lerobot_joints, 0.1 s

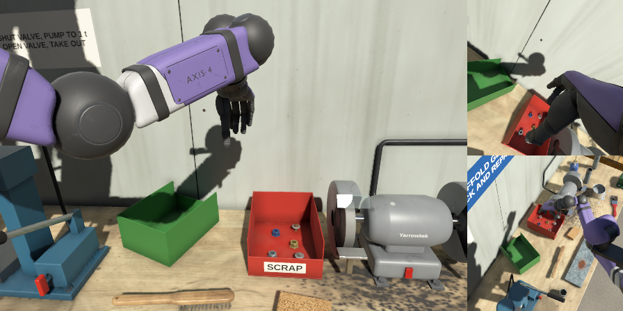R joints 46 53 61 -82 -64 42, 570 -339 355, 0 0 -100, 100 0 0, 79, tips 15 -10 122, 17 103 119, 4 64 116, -13 68 120, -27 80 105. Torso joints 540. Camera -98 -435 570, 92 12 -37, 12 -99 -5
{"j1.pos": 45.6, "j2.pos": 52.8, "j3.pos": 61.1, "j4.pos": -82.0, "j5.pos": -64.3, "j6.pos": 42.0, "grip.pos": 85, "thumb_x.pos": 14.9, "thumb_y.pos": -10.1, "thumb_z.pos": 121.9, "index_x.pos": 17.4, "index_y.pos": 103.3, "index_z.pos": 118.8, "middle_x.pos": 4.5, "middle_y.pos": 64.3, "middle_z.pos": 116.4, "ring_x.pos": -13.4, "ring_y.pos": 68.1, "ring_z.pos": 119.8, "little_x.pos": -27.2, "little_y.pos": 79.7, "little_z.pos": 105.4, "t1.pos": 540.1}

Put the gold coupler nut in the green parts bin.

{"j1.pos": 45.6, "j2.pos": 52.8, "j3.pos": 61.1, "j4.pos": -82.0, "j5.pos": -64.3, "j6.pos": 42.0, "grip.pos": 70, "thumb_x.pos": 14.8, "thumb_y.pos": -9.7, "thumb_z.pos": 122.0, "index_x.pos": 15.7, "index_y.pos": 103.4, "index_z.pos": 119.0, "middle_x.pos": 6.5, "middle_y.pos": 36.3, "middle_z.pos": 87.4, "ring_x.pos": -9.4, "ring_y.pos": 32.1, "ring_z.pos": 81.8, "little_x.pos": -18.2, "little_y.pos": 33.7, "little_z.pos": 72.4, "t1.pos": 540.1}
